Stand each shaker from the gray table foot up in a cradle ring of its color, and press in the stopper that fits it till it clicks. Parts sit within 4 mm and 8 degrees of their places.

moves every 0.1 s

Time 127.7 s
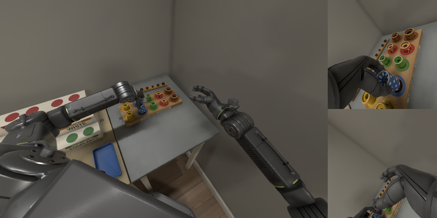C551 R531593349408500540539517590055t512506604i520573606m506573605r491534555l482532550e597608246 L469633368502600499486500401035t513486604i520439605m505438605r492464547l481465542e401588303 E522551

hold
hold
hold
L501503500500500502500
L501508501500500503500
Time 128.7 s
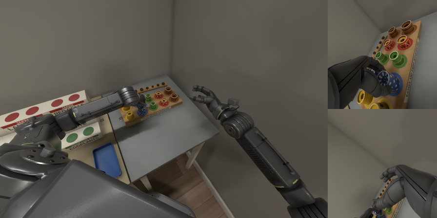C551 R531593349408500540539517590055t512506604i520573606m506573605r491534555l482532550e597608247 L470639369497600500486500401035t513486604i520439605m505438605r492464547l481465542e404592303 E522551

L500509499
L501506499
hold
hold
L500500499
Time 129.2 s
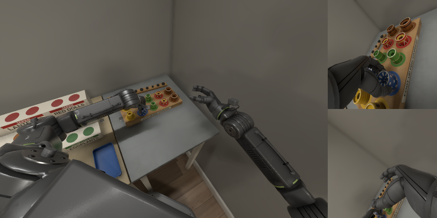C551 R531593349408500540539517590055t512506604i520573606m506573605r491534555l482532550e597608247 L470642369497600500486500401035t513486604i520439605m505438605r492464547l481465542e404593303 E522551

hold
Lt500478495i498510498m500511496
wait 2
L500499499t500489498i499505499m500506498
L500498499t501500500i501500500m500500501
Lt501501500i501499500m500499500
L500496499t501501500i500498500m500498500
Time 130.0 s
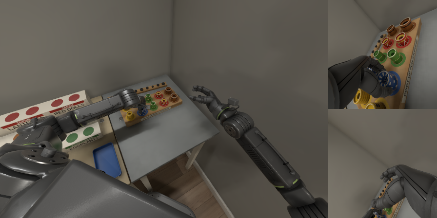C551 R531593349408500540539517590055t512506604i520573606m506573605r491534555l482532550e597608247 L470642369497600500486500401038t513488604i521437605m505437606r492464547l481465542e404593303 E522551

L501487499t500501500i500498500m500498500
L501476499t500502500i500497500m500497500
L501465499t500508500i500492500m500491500r500501503l500501503
R500501496500499499500 L499461499t500508500i500490500m500490500l500501502
R497507483497497496500 L489469500499499498500r500502506l500501504
